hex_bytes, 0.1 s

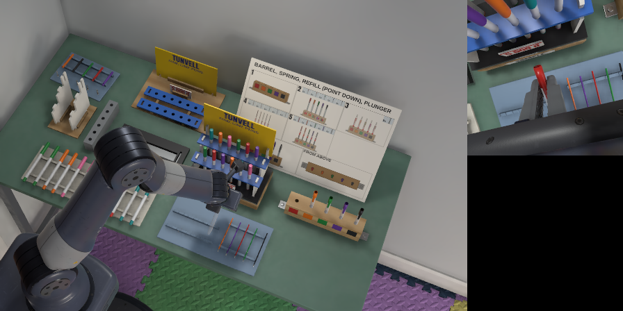R 35 1592 801, 13 94 33, 92 0 -39, 9. Base. Camera 1689, 3 86 51, 100 -4 0

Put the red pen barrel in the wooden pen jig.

85B8C87D67E28B4826FFF800800800
